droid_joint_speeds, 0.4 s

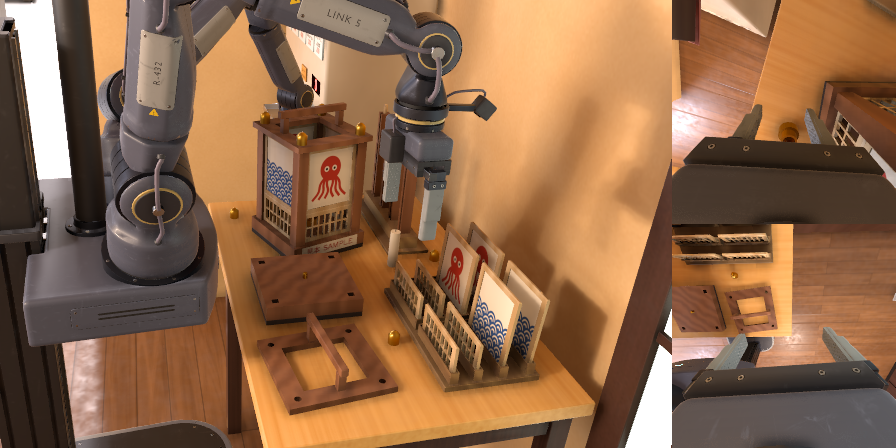R joints 0 5 -18 96 -18 74 -13, 381 -386 365, 0 0 -100, 0 -100 0, 110. L joints 10 48 -27 94 4 32 -19, 452 404 70, 0 0 -100, 20 -98 0, 62. Torso joints 549. Base. Camera -10 -1144 756, 32 84 -44, 94 -32 6

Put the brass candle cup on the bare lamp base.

[0.00, 0.01, 0.00, 0.00, 0.00, 0.00, 0.00, 0.00, -0.04, -0.23, -0.05, 0.59, -0.03, -0.37, -0.01, 0.44, 0.000, 0.000, 0.000, 0.000]
